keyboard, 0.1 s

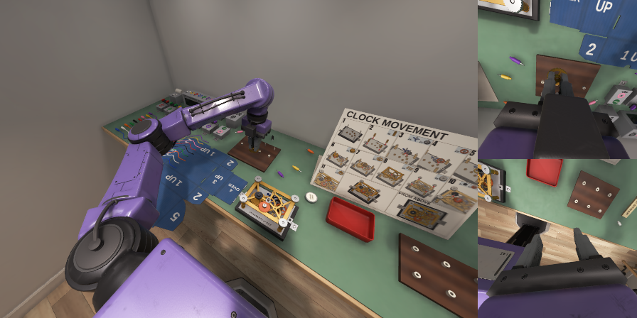R 379 222 60, 0 100 0, 100 0 -8, 62. L 60 419 469, 0 100 1, -81 0 59, 13. Base. Head 32 46. Camera 537, 0 72 69, 100 0 0

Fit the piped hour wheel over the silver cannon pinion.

L> d5 s28 x13
